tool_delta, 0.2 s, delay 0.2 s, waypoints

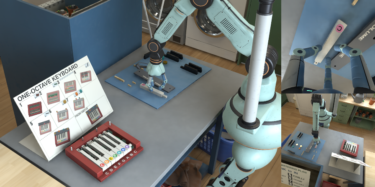R 85 1101 1583, 0 100 0, 61 1 79, 38, tips 0 -27 147, 24 13 147, -23 13 147. Base. Camera 1140, 1 59 81, 100 -1 0

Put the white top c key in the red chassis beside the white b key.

R500500502500500501491t500505500i495497500m504498500 B500500500
